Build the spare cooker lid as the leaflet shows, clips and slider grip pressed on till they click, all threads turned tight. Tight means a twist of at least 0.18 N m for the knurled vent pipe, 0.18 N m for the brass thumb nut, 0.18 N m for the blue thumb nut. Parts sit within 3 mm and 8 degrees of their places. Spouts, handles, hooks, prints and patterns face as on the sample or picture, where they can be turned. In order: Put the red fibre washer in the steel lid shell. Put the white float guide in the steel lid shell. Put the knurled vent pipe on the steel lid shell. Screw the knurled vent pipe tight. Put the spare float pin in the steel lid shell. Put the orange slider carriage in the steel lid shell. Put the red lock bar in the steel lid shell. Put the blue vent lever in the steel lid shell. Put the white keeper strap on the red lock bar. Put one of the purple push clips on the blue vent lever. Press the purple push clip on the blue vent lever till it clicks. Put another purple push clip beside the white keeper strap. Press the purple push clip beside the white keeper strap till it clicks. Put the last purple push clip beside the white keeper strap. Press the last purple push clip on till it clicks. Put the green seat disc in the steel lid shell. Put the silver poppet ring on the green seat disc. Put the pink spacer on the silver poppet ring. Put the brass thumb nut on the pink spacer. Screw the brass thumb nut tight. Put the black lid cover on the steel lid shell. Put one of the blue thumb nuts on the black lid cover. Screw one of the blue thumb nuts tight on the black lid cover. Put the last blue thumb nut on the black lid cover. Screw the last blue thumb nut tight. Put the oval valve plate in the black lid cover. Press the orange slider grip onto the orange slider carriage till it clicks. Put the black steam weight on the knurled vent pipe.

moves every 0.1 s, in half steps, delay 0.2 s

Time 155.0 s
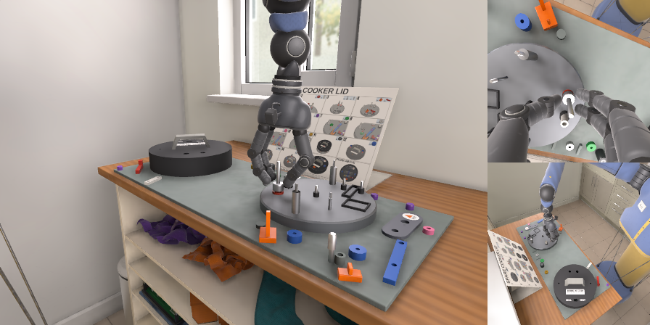C516 R521553407495600503409494541023t500477677i515522678m485522678e521427304

R496498501500406492500
R497496503500406494500e496486498
R497496503500406497500
R496496501500406500500e496488496
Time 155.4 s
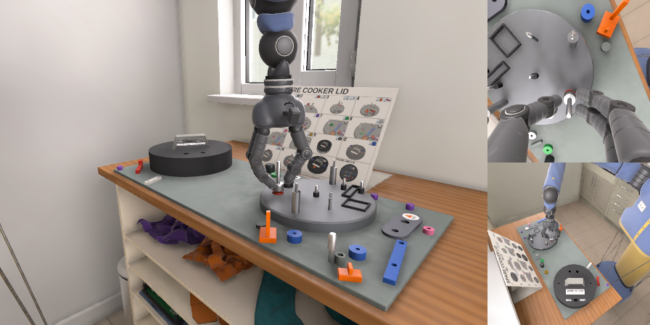C516 R521554407503600501404503471023t500477677i515522678m485522678e520423307

R496496501500406500500
R496498501500404500500e496484498
R496500501500404500500
R497496503497404500500
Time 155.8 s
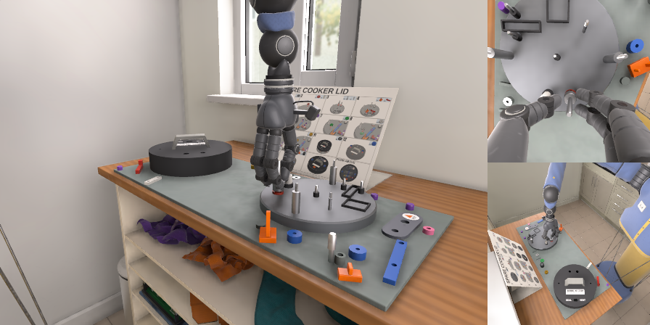C516 R521553407502600503447504415023t500477677i515522678m485522678e519419307

R497496503494402500500e495476527
R496496504492400497500
R494498503489398494500e490466551
R493498501489398491500
